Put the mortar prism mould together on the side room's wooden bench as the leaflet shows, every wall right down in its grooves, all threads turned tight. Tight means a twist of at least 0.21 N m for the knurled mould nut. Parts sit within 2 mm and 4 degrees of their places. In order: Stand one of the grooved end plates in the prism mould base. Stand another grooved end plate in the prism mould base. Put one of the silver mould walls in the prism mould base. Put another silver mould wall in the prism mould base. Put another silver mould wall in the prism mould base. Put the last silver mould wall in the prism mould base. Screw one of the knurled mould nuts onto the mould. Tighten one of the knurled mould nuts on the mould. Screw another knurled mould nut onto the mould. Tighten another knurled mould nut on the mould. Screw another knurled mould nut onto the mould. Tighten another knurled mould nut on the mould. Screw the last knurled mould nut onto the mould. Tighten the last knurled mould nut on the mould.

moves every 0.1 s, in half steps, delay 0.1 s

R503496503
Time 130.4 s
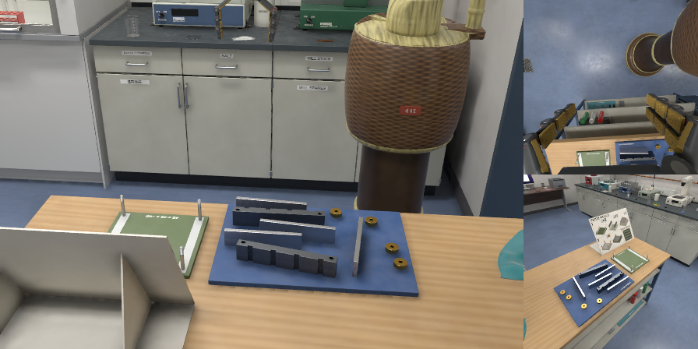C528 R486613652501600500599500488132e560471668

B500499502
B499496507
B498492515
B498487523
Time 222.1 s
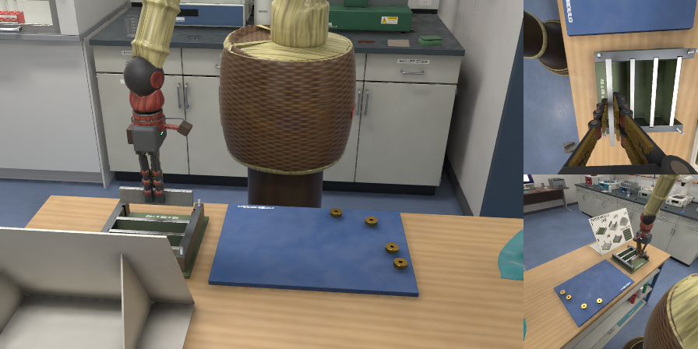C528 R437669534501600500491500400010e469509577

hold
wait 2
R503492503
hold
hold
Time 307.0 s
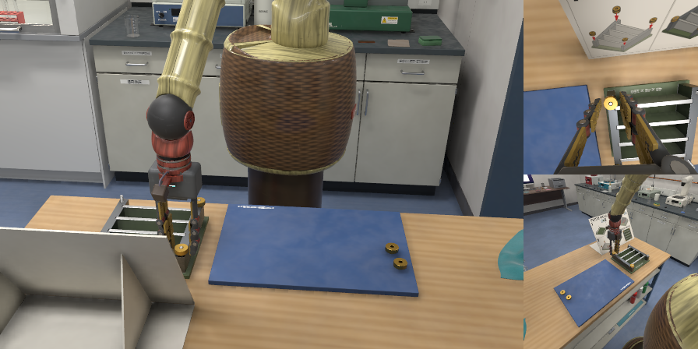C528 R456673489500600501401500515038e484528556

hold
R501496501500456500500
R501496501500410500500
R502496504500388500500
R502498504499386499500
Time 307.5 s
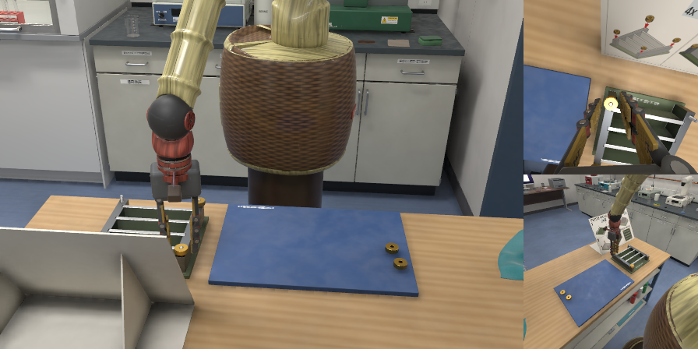C528 R456673489500600501411501455038e485528556

R500498503499388499500
R500496503500388500500
R500496503500386500500
R500496503500386500500
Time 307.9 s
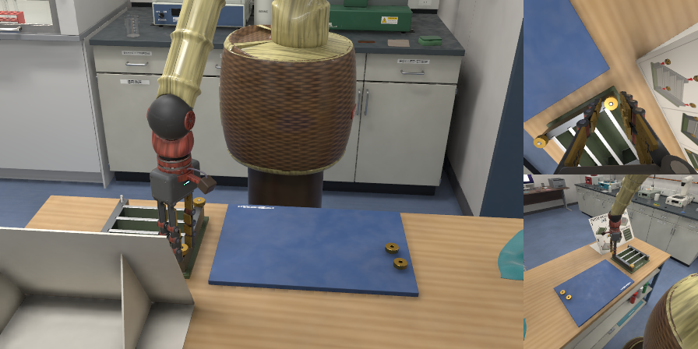C528 R456673489500600501473501404038e484527556

R500496503500388500500
R500496503500388500500
R500496503500388500500
R499498501500388500500
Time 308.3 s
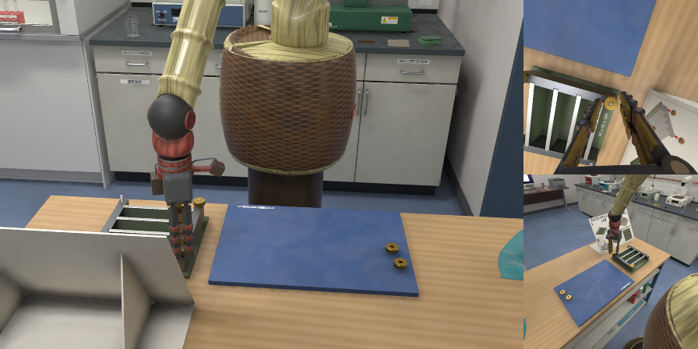C528 R456673489500600501543501410038e484527556

R499498501500388500500
R499496501500386500500
R501496501500386500500
R501496501500388500500
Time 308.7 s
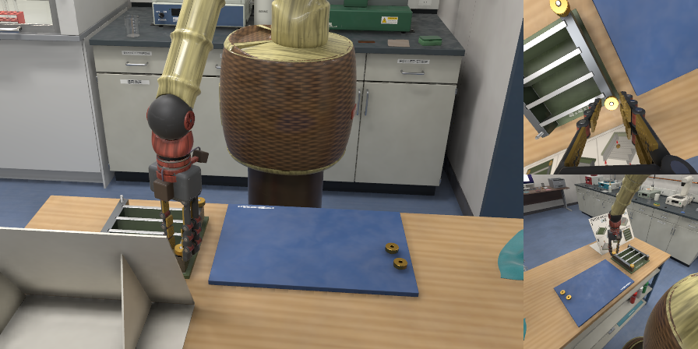C528 R455673489500600501598500480038e484527556

R501496501500388500500
R499496501500388500500
R500496500500386500500
R501498501500386500500
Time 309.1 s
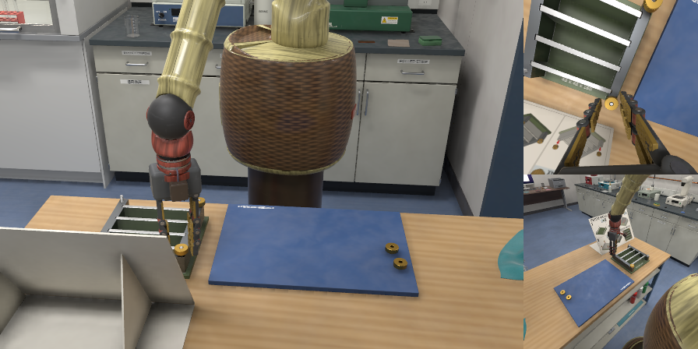C528 R455673489500600501587500549038e484527556

R501498501500388500500
R501498501500388500500
R501496501500388500500
R503496503500388500500
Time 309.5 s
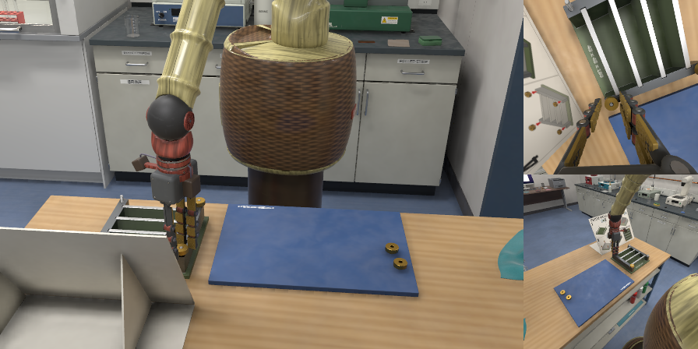C528 R455673489500600501523499597038e484528556

R503496503500386500500
R501496501500386500500
R501496501500388500500
R501496501500394500462
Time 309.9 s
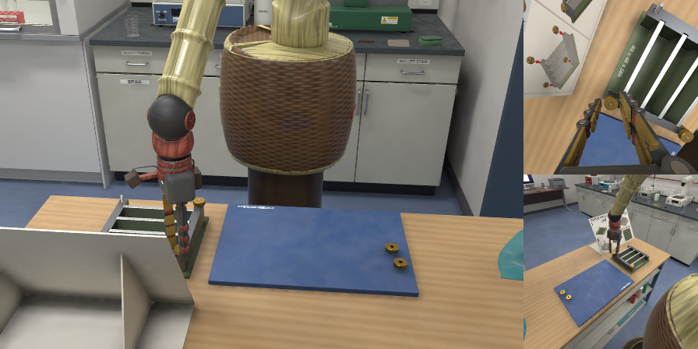C528 R456673489500600501436499577038e484528556

R500496503500428500500
R500496503499466499500
hold
R501498501500506500500
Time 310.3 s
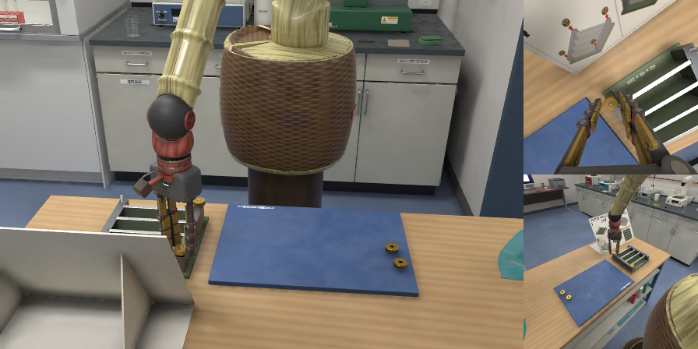C528 R456673489500600500420500560032e484527556

R501498501500544500500
R501498501500584500500
R500498503500606500500
R500498503500610500500
